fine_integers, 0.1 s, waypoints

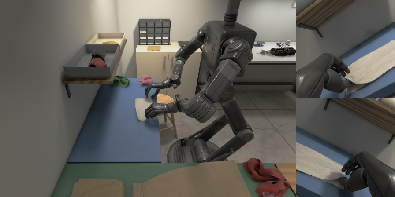R 417 -76 829, 53 24 -81, 84 -1 55, 13, tips 15 33 124, 21 61 125, 4 61 125, -13 60 121, -28 62 109. L 415 137 828, 54 -13 -83, -84 1 -55, 14, tips 15 -32 125, 21 -61 125, 4 -61 126, -13 -61 121, -28 -62 109. Base. Camera 430 1033 1538, -1 -84 -55, -100 1 0
41658,-7619,82865,19079,20281,8249,1306,1477,3291,12418,2102,6090,12502,411,6104,12479,-1264,6032,12133,-2752,6236,10936,41458,13723,82827,-18827,19817,-6928,1389,1514,-3218,12475,2102,-6127,12546,376,-6088,12556,-1272,-6132,12145,-2787,-6242,10911,0,0,0

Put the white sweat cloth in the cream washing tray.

41579,-7628,82994,19161,20374,8109,2051,1467,2886,12427,2106,6480,12495,415,6521,12480,-1258,6505,12155,-2751,6718,10935,41460,13739,83012,-18825,19816,-6927,2034,1524,-2885,12474,2098,-6438,12527,376,-6498,12545,-1272,-6514,12147,-2786,-6717,10910,37,1,0
